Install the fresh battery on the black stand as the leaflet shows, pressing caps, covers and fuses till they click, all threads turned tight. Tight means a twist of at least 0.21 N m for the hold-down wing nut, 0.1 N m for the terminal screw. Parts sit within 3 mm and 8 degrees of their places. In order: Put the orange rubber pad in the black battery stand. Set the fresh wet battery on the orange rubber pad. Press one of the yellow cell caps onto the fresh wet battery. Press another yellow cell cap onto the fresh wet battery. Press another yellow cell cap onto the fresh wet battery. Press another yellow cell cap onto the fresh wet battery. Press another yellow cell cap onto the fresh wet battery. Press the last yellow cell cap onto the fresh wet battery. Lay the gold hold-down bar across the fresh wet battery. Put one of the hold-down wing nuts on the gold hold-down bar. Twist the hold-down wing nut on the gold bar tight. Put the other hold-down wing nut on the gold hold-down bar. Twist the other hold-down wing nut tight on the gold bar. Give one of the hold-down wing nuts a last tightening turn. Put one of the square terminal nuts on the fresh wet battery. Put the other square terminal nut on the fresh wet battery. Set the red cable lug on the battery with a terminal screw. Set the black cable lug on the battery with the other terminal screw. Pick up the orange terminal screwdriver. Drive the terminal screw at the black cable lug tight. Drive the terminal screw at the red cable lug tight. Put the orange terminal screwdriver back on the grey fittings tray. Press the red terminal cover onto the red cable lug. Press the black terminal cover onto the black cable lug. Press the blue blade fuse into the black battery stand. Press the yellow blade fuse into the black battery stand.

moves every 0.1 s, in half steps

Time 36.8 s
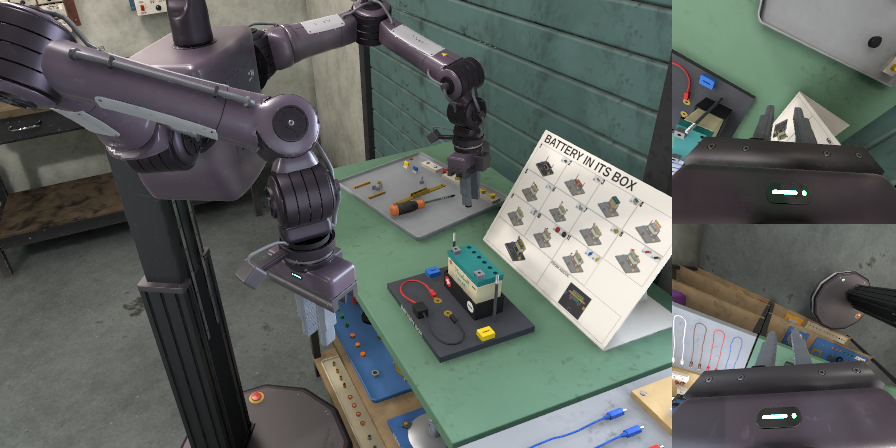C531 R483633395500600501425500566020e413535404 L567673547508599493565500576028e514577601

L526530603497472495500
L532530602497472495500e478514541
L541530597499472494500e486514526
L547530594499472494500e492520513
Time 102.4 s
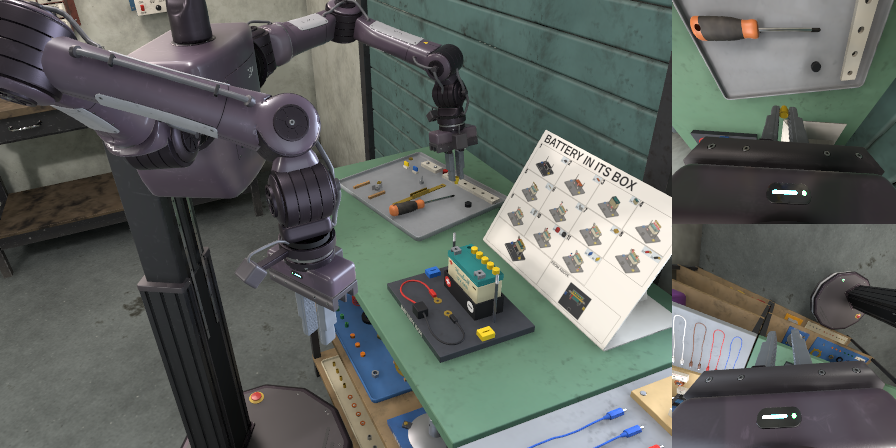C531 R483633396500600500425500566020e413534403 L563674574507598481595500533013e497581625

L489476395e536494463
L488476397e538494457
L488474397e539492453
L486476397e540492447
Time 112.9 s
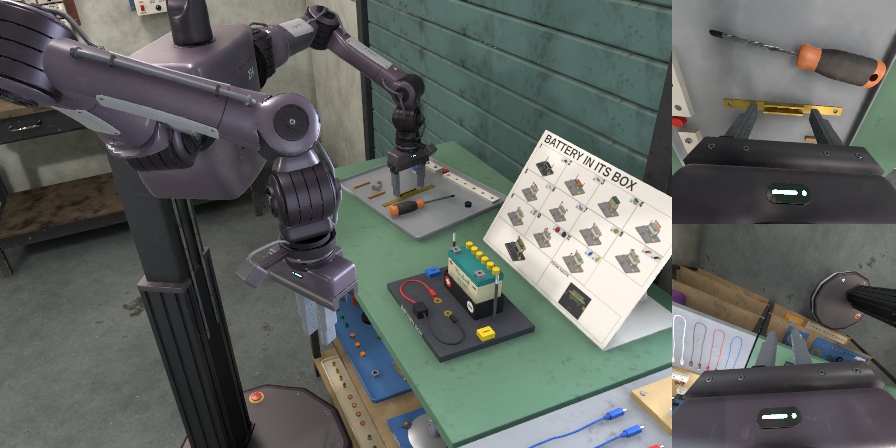C531 R484633396500600500425500566020e413535403 L536699611499600500415500448075e481586636

L498512500
hold
hold
L496498499500498500460
L498498500500498500460
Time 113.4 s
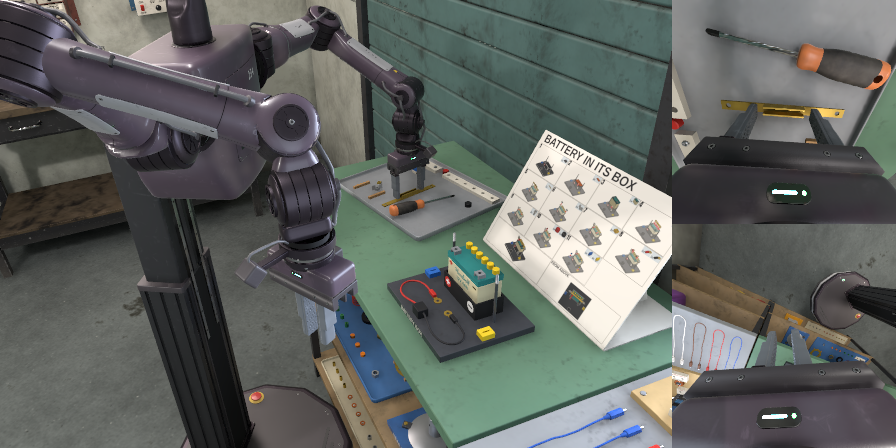C531 R483633396500600500425500566020e413535403 L536700611500600500415500447075e482587636

L498500500500500500460
hold
hold
L498498500500500500460
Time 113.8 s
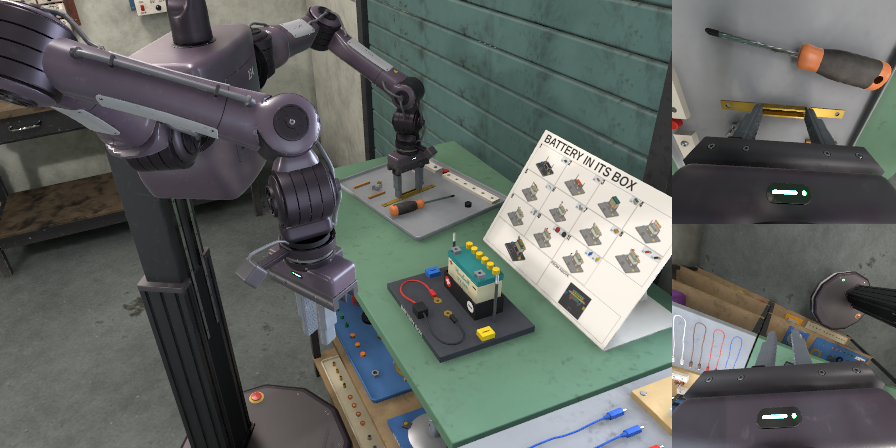C531 R483633396500600500425500566020e413535403 L536700611500600500415500447061e482587636

L498498500500500500490
L498498500500500500490
L498498500500500498490
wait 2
L498498502500500500500
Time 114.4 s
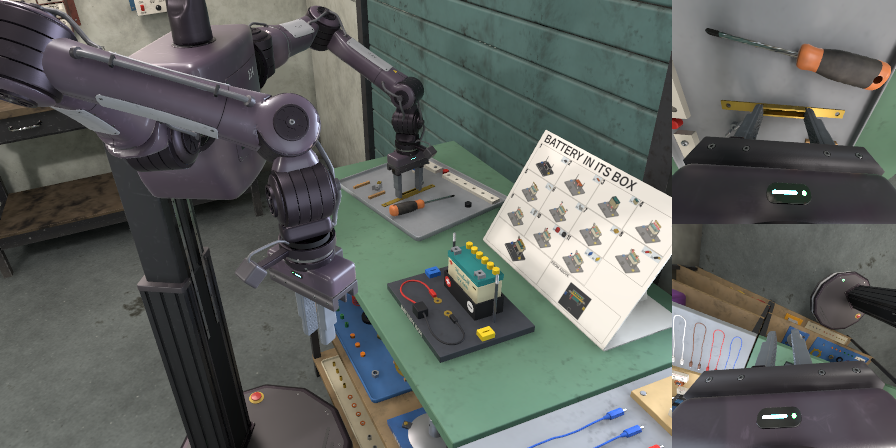C531 R483633396500600500425500566020e413535403 L536700611500600500415500447059e481587636

hold
L498498500
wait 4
L500498498
hold
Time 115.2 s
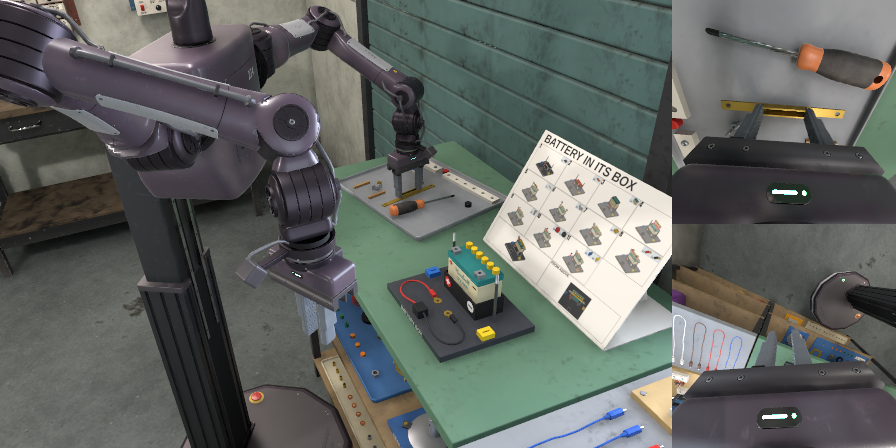C531 R483633396500600500425500566020e413535403 L536700611500600500415500447059e482587636

hold
hold
L498476500
L499452496500498500500
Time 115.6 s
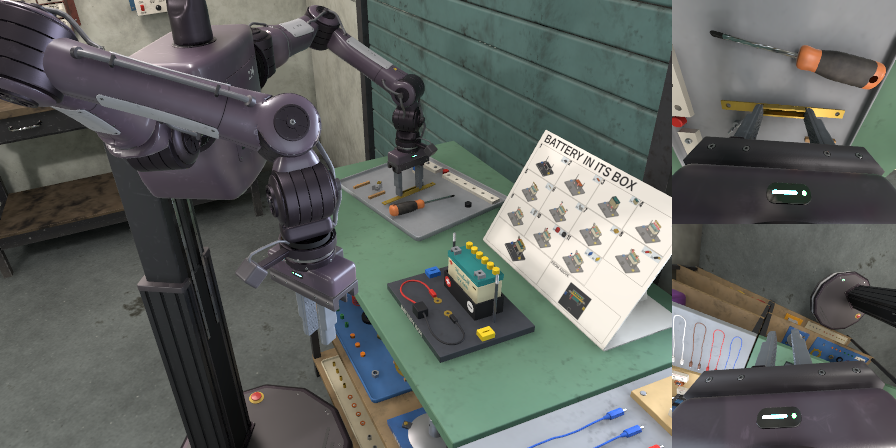C531 R484633396500600500425500566020e413535403 L537697610500600500415500447059e481586636

L501434476500492500500
L505428452500486500500
L510438427500478500500
L513454411500470500500
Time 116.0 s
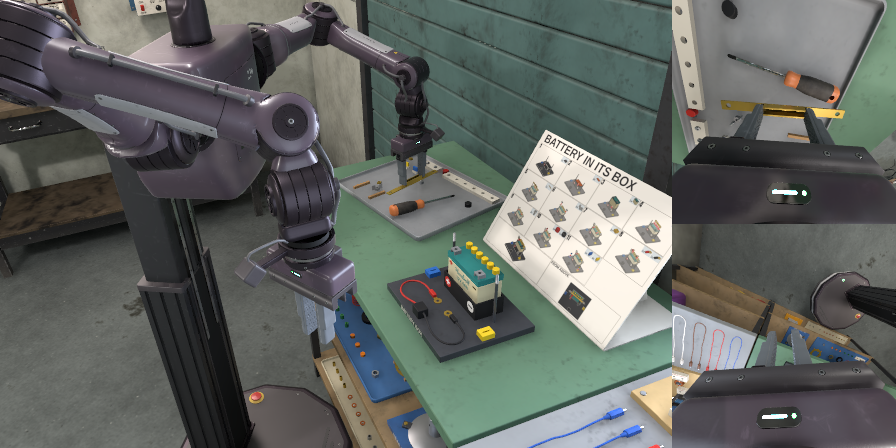C531 R483633396500600500425500566020e413535403 L538683598500600500423500436059e481584636

L514464403500468500500e555486467
L514466401500468500500
L514466401500468500500
L512466403500468500500
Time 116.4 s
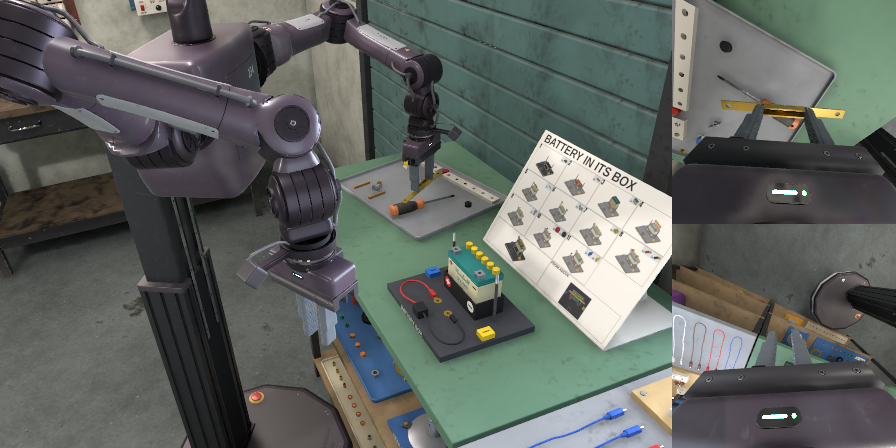C531 R484633396500600500425500566020e413534403 L542676577500600500441500419059e493582628

Re504500501 L512464403498468500500e561480442
L514466403498468500500e558468435
L516466403500468500500e557460425
L514466403500468500500e554470419
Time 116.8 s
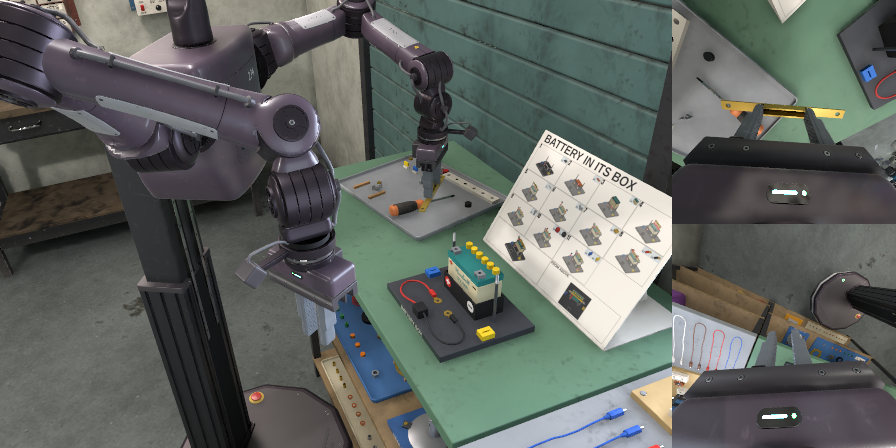C531 R483633396500600500425500566020e413535404 L546669555500600500462500408059e505576615

L514470401500468500500e549470414
L514476401500466500500e543474409
L514480401498466500500e536474406
L514484399498468500500e529482407
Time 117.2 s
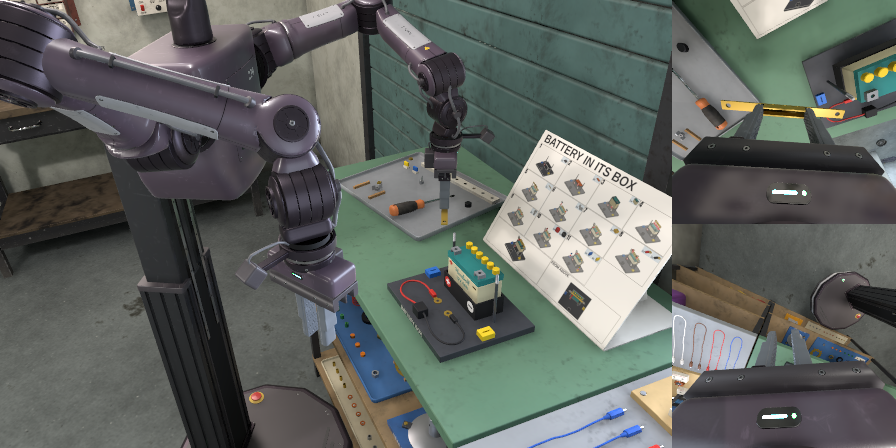C531 R483633395500600500425500566020e413535404 L549664533499600500486500401059e515569596

L516486399500468498500
L514488399500468498500
L514490401498468500500e513500397
L514490403498468500500e504494389
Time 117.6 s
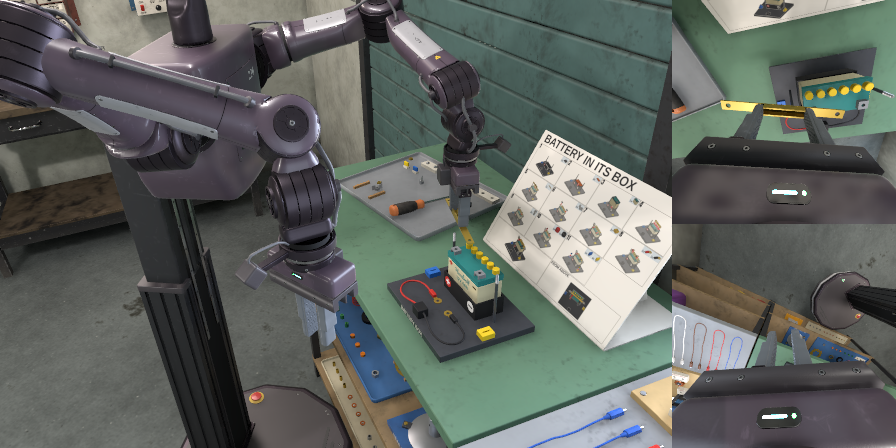C531 R484633395500600500425500566020e413534404 L553662510499600500511500401059e519569574

L514490403500470498500
L513490407500470498500e489510389
L511492425498476500500e485506407
L508492447498484500500e484506429
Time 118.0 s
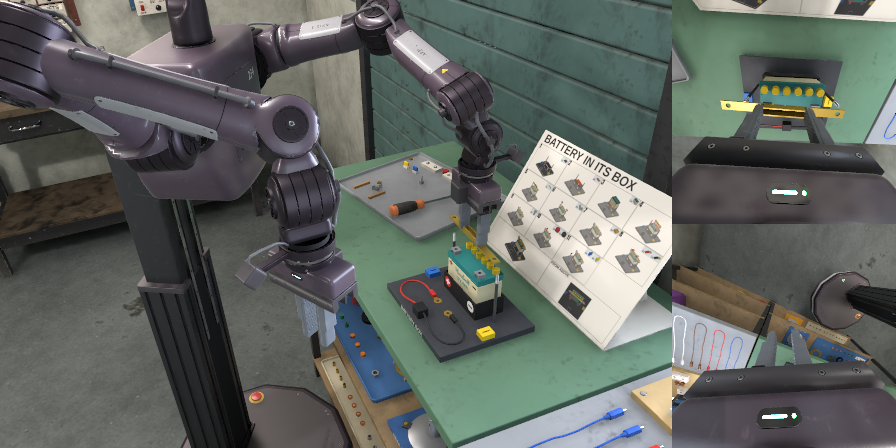C531 R483633395500600501425500566020e413534404 L556661491500600500530500405059e517569553

L504494474498492498500
hold
L497498506
hold
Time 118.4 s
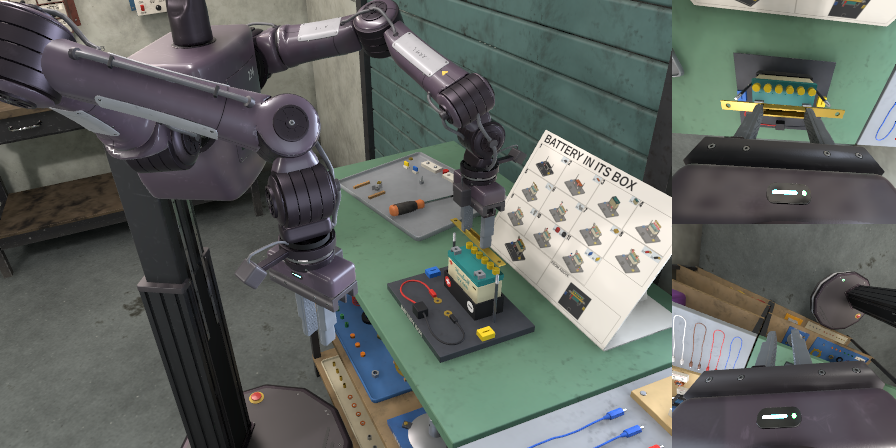C531 R483633396500600500425500566020e413534404 L556660489500600500533500405059e516570549

L497498504500498500500
hold
L496508501500500502500
L496524501
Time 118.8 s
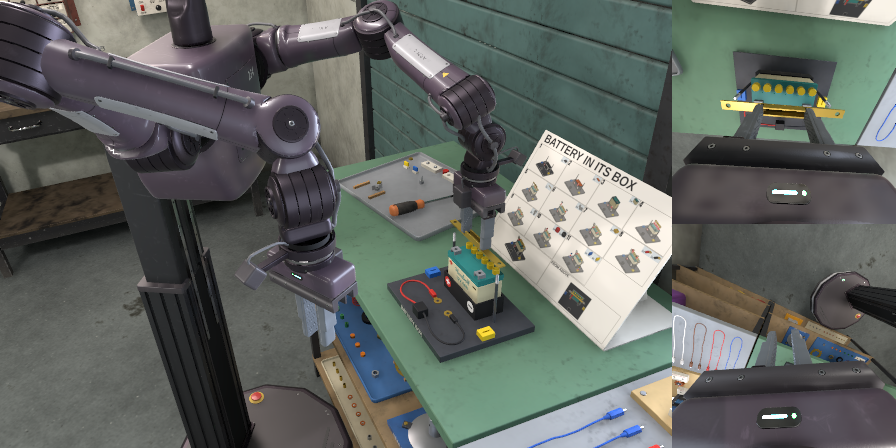C531 R483633395500600501425500566020e413535404 L556662488499600500533500406059e516570549

L497530504
L497526504
L498520502
L496516501
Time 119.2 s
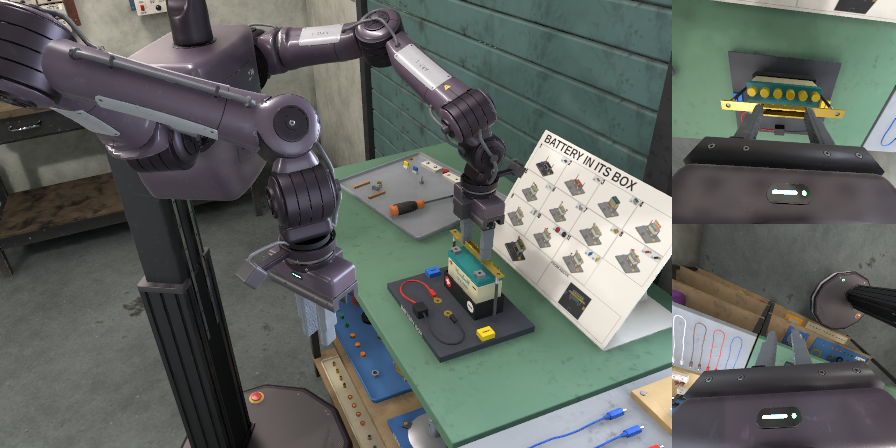C531 R483633395500600501425500566020e413535404 L556668488499600500533500406059e516574547

L495512503
hold
L500500502
hold
hold
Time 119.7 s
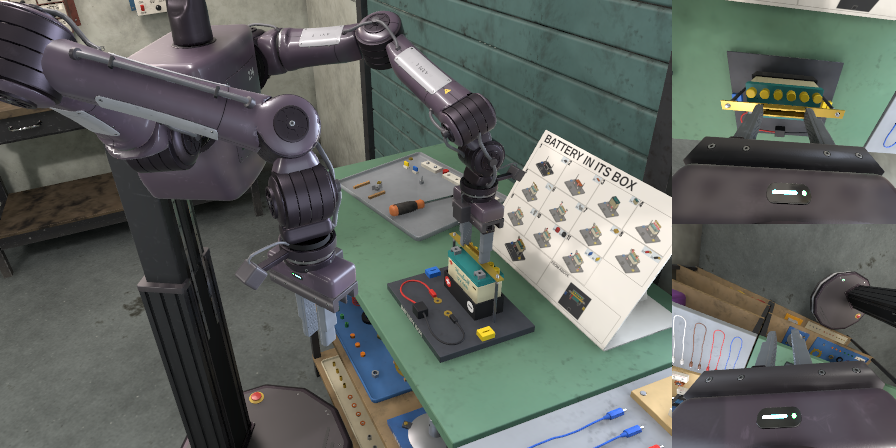C531 R484633395500600501425499566020e413535404 L556669488499600500533500406059e516575547

L500504502
L500512502
L500518502
L500516502
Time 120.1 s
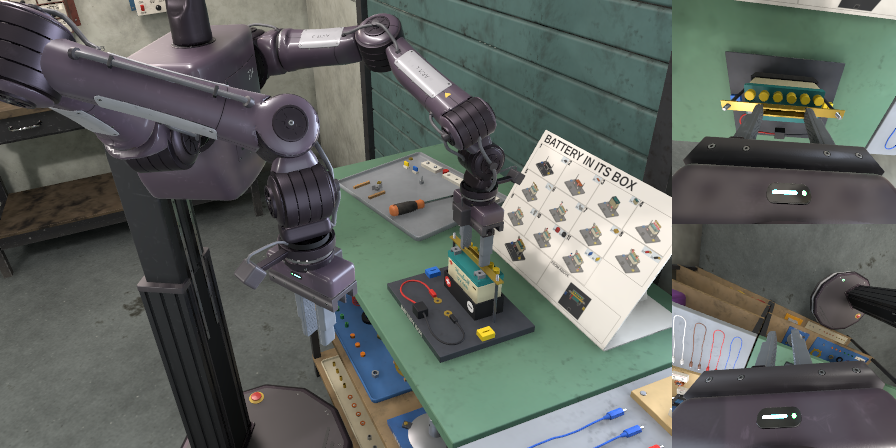C531 R483633396500600501425500566020e413535404 L556672488499600500533500406059e516577547

L500510502
hold
hold
hold
L500504502500500500510
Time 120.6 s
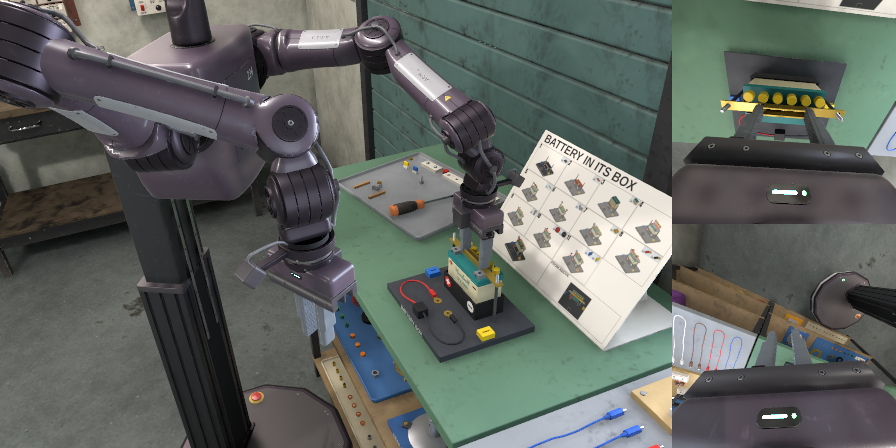C531 R483633395500600501425500566020e413535404 L556673488499600500533500406059e516577546

L500504502500500500509
hold
hold
hold
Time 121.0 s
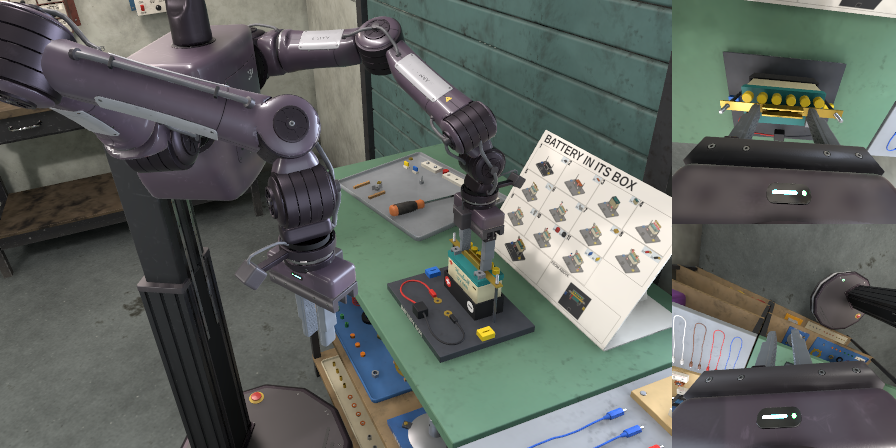C531 R483633395500600501425499566020e413535404 L557673488499600500533500406068e516578546

hold
hold
hold
L497480506500498500500
L496460514500494500473
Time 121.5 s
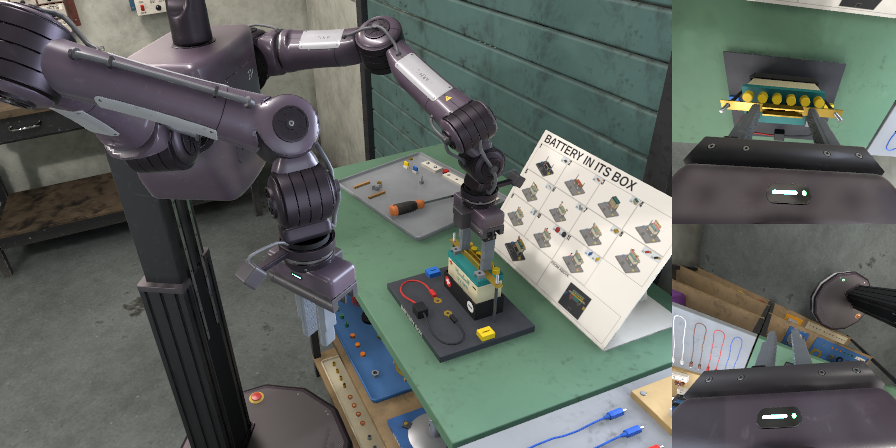C531 R483633395500600501425499566020e413535404 L557672488499600500533500406068e516577547

L496458546500478500500
L491470579500460500500
L492484602500450500500
L490496610500446500500e508498602
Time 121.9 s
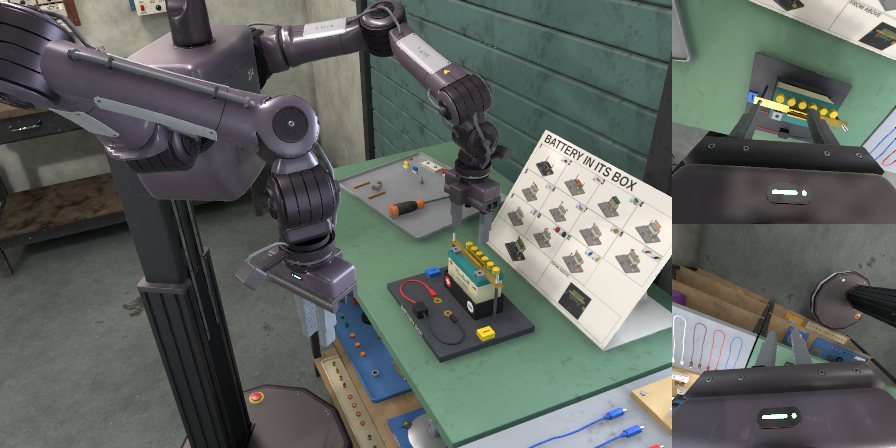C531 R483633395500600501425500566020e413534404 L556665503500600499557500418062e520573564

L491502608500444502500e501500595
L491504606500444502500e492490586
L491510606502444500500e486492583
L491514604500444500500e482506582
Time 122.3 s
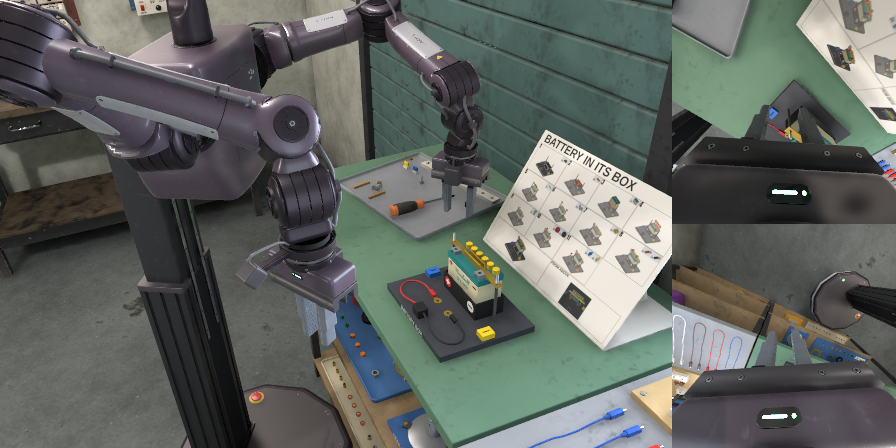C531 R483633395500600501425499566020e413535404 L554666526500600499586500449041e518571586

L491518606500444500500
L491522608500446500500
L493524606500446500500
L493524604500444500500
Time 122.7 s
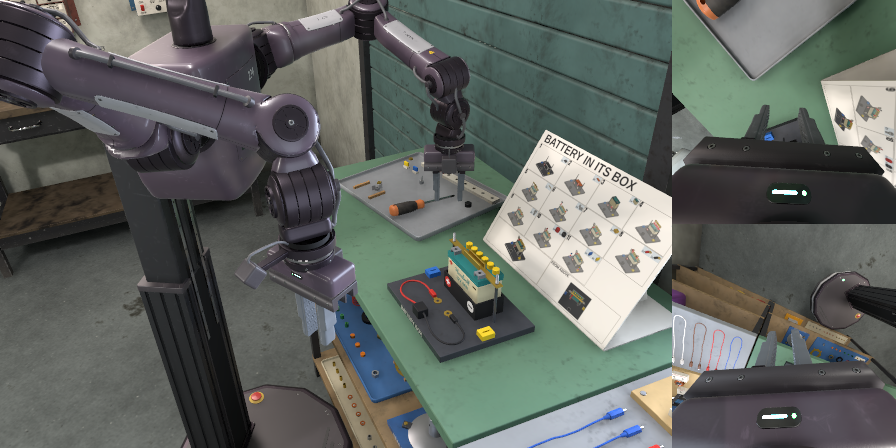C531 R483633396500600501425500566020e413535404 L553671549500600499599500489041e511575605

L491522604502444500500
L491522604502446502500e461510559
L491524604500446500500e460510551
L491522604500444500500
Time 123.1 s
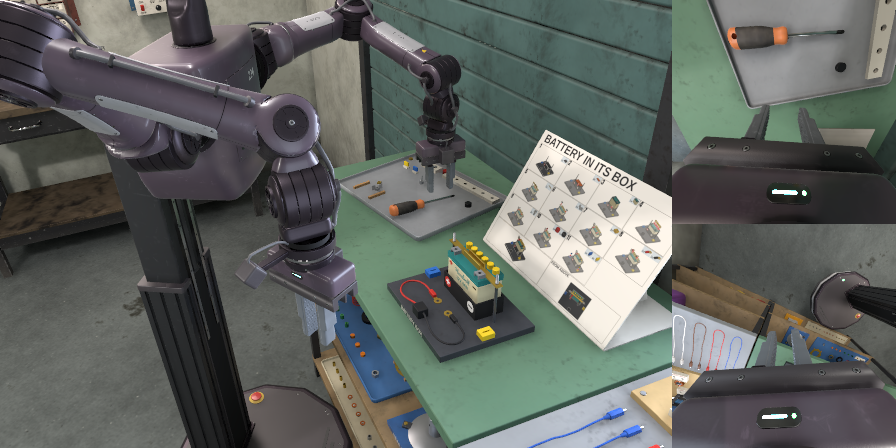C531 R483633396500600501425499566020e413535404 L551676571500600500595500531041e502578619

L491522604500444500500
L494522602500444500500
L492524602500446500500
L492522602502446500500
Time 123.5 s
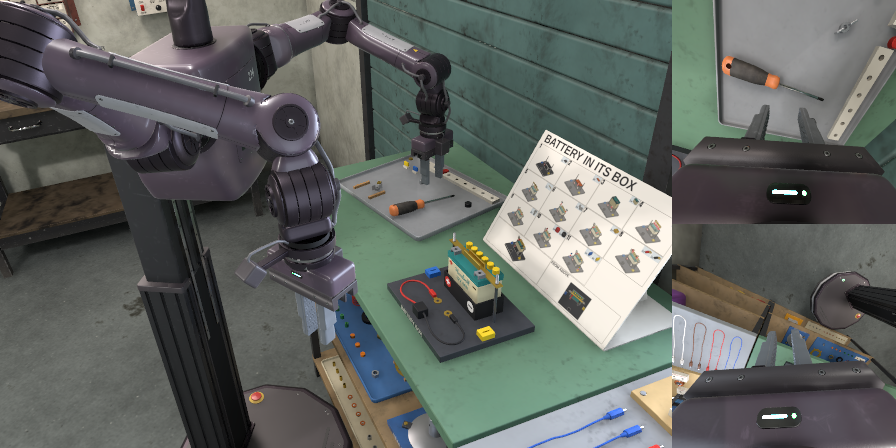C531 R483633396500600500425500566020e413535404 L550682594500600499574500567041e492582629

L491522604502444500500
L494522602500444500500
L492522602500446500500
L493520594500450500500
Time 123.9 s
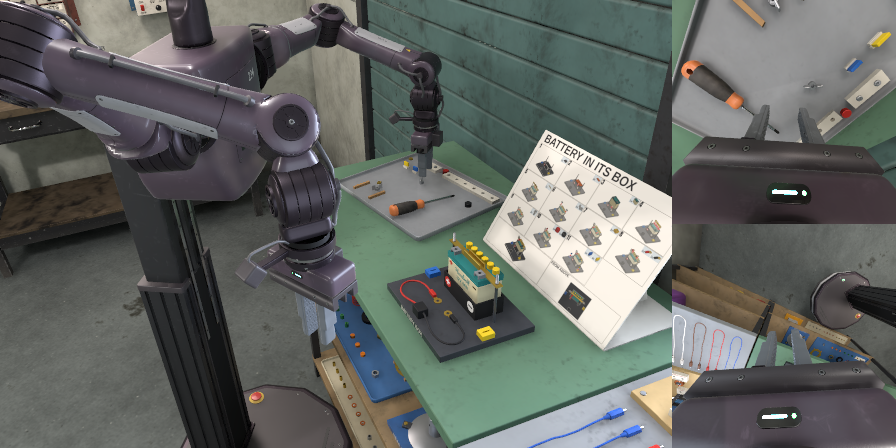C531 R483633396500600500425500566020e413535404 L548687617500600500539500592041e484585634

L494520572500462500500
L496518546502474498500
L497510522
L497500504500496500500
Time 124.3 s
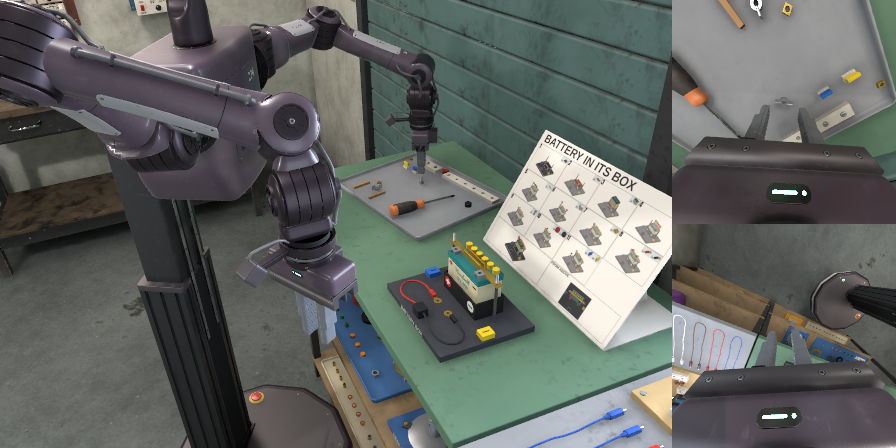C531 R484633396500600500425500566020e413535404 L548691628500600500519500598041e482587635

L496498497500500500500
hold
L498502500500502500500
L498516498500508500500e513500492
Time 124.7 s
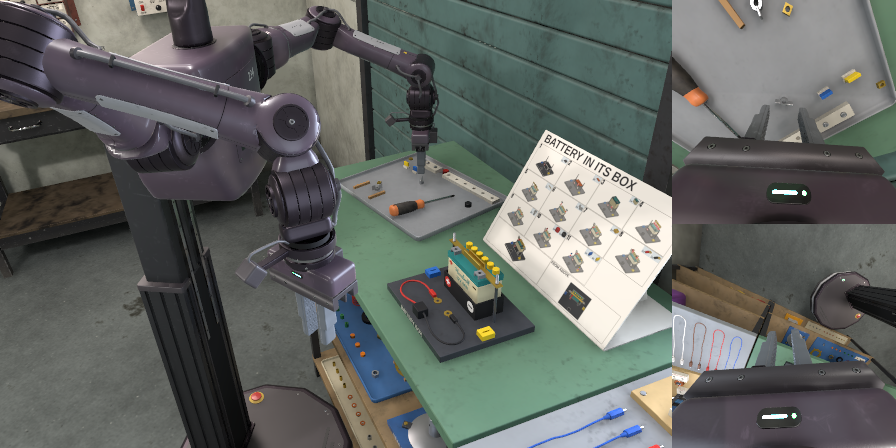C531 R483633396500600500425500566020e413535404 L548691628500600500519500598041e482587635

L496532497500512500500e520502489
L498538498500508500500
L498534498
L498518500
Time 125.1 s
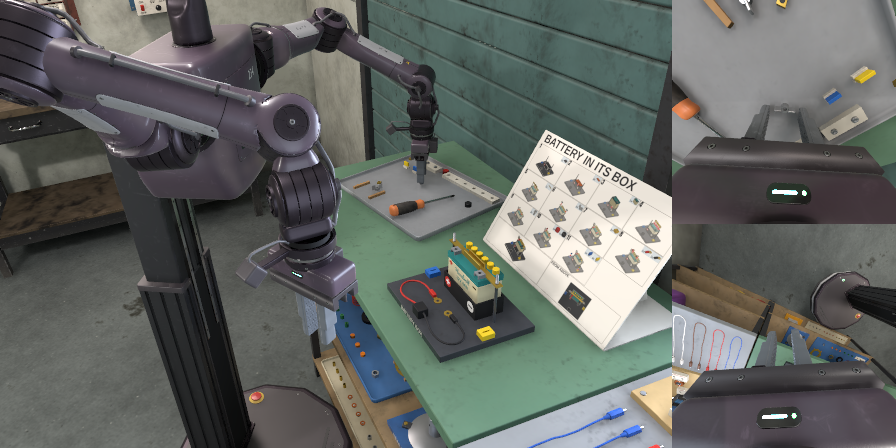C531 R484633396500600500425500566020e413535403 L548699628500600500525500597041e486588633

hold
hold
L498498500500502498460
L498498498
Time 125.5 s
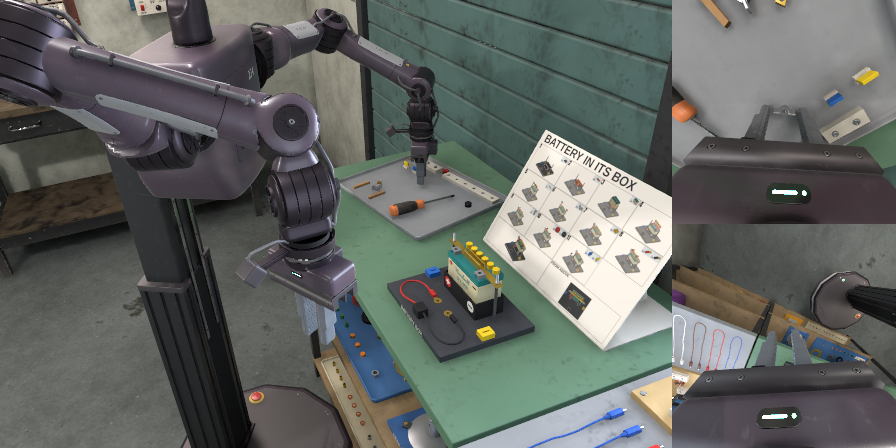C531 R483633396500600500425500566020e413535404 L548700628500600500525500597041e486588633

L498498498500500500500
L498498500
hold
hold
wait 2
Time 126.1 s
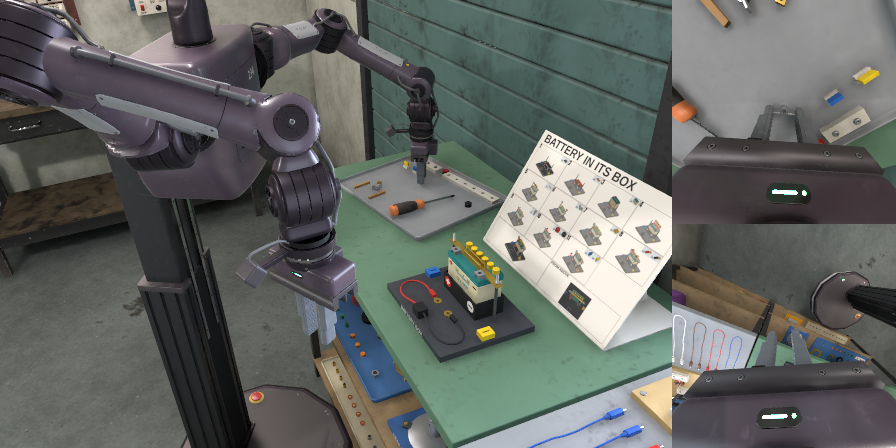C531 R483633396500600500425500566020e413535404 L548700628500600500525500597031e486588633

L498476498
L497452493
L496434471500502500500
L493428447500506500500
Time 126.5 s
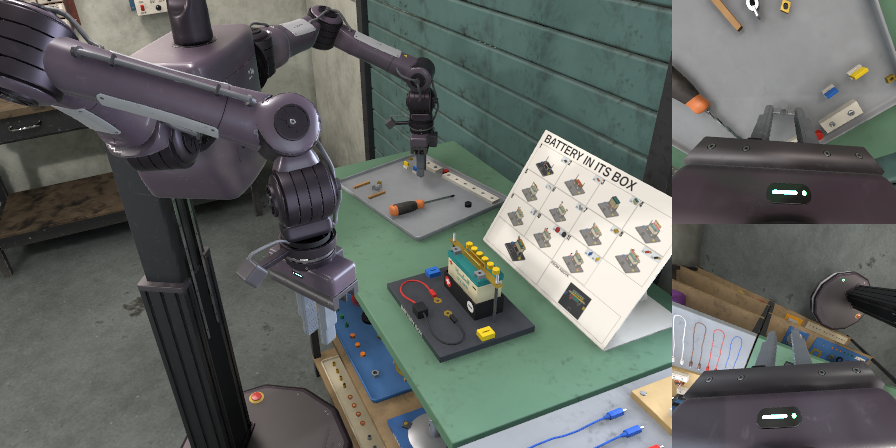C531 R484633396500600500425500566020e413535404 L547691625500600500526500597031e482586635

L493442420502510500500
L490464402502512502500
L491474392500512502500
Re502500498 L493476394498512500500e533488478
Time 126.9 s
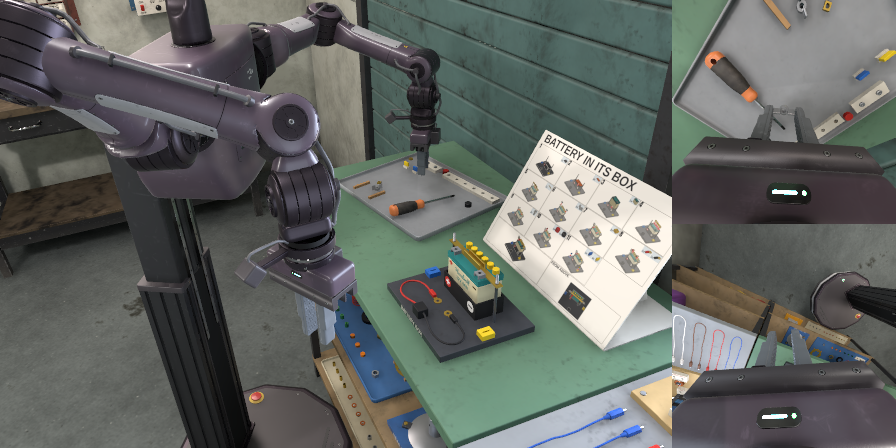C531 R483633396500600500425500566020e413535403 L546681605500600501534499594031e485584634

L491476396500512500500
L491476396500512500500
L489476393498512500500
L491476394498512500500
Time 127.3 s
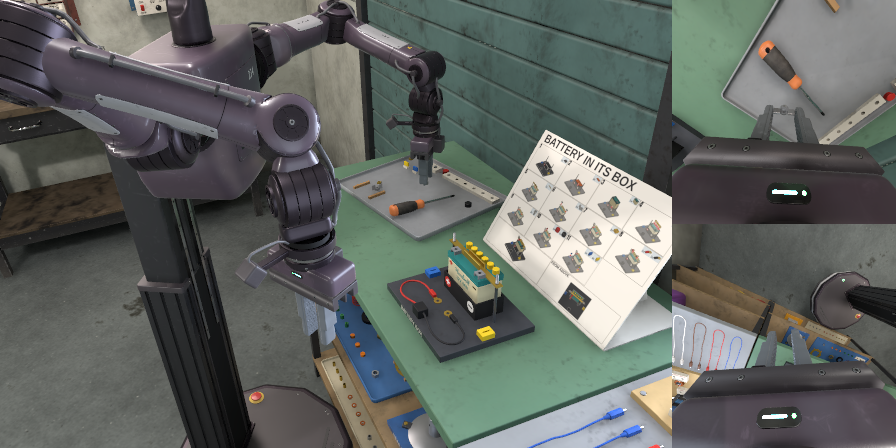C531 R483633396500600500425500566020e413535403 L545676582500600500542500591031e493582628

L491476394500512500500e553486451
L491476396500512500500e557470437
L491476396500512500500e554466435
L491476396500512500500e551466428
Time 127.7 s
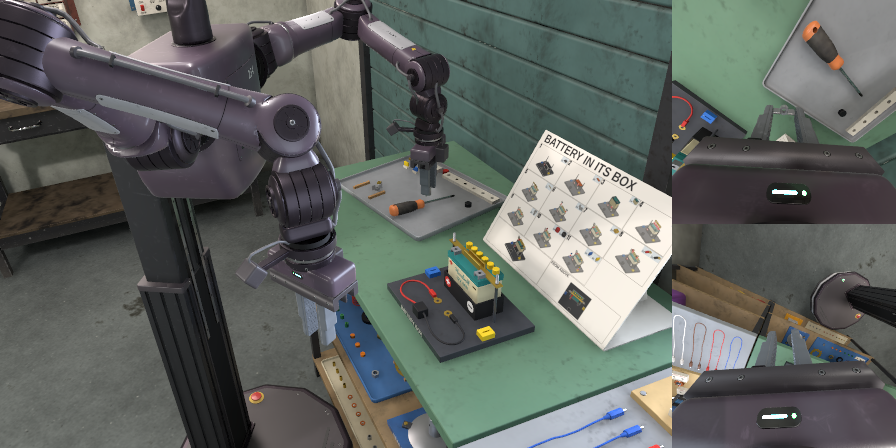C531 R484633396500600500425500566020e413535403 L543671558500600501550499586031e505577616

L491474396500512500500e547474424
L493474396498512500500e542478421
L491476396498512502500e537470412
L490476398500512500500e531470407
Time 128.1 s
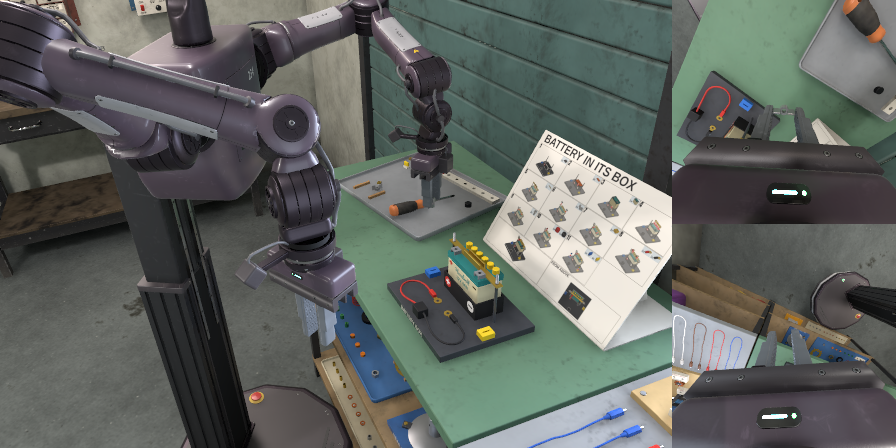C531 R483633396500600500425500566020e413535404 L542666535500600500558500581031e514571598

L493478396500512500500e527486407
L491482396498512500500e521496406
L491484396498512500500e515500405
L491486396498512500500e506488398
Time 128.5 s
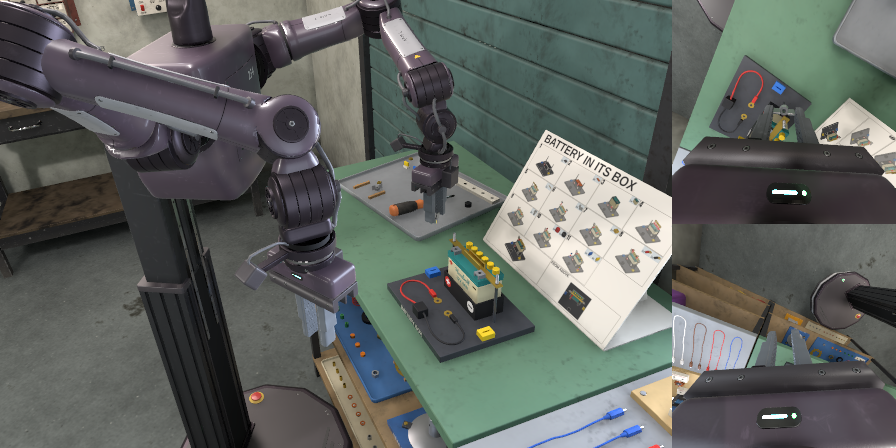C531 R483633395500600501425499566020e413535403 L540662512500600500565500576031e519568578

L490490398500512500500e497480393
L492492402500512498500e491488396
L493494422498510498500
L495496447498506500500
